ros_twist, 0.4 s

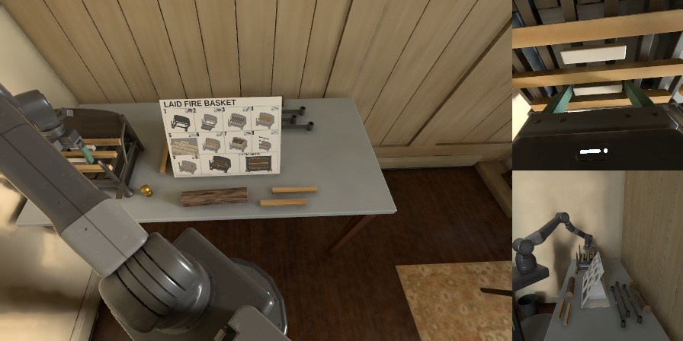R 709 -47 108, -12 14 -98, -77 -64 0, 96. Base. Camera -123 -56 810, 34 -43 -83, -78 -62 0

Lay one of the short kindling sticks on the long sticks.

twist: {linear: {x: -0.029, y: -0.015, z: 0.071}, angular: {x: -0.01, y: 0.00, z: -0.07}}
gripper: {position: 0.096}
cmd_vel: {linear: {x: 0.000, y: 0.000}, angular: {z: 0.000}}
